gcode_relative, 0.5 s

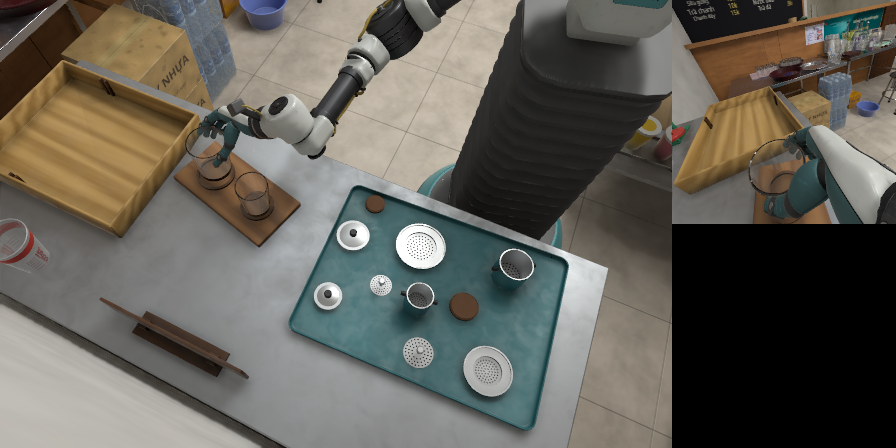R 366 -774 118, 46 -56 -69, -78 -62 -1, 77, tips 14 5 125, 21 99 126, 4 96 125, -12 93 122, -28 94 107. Base. Camera 902 -380 943, -44 -10 -89, -21 98 0

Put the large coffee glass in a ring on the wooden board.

G91 G1 X2.9 Y-3.2 Z-17.1 A0.0 B0.0 C0.0 S62.1
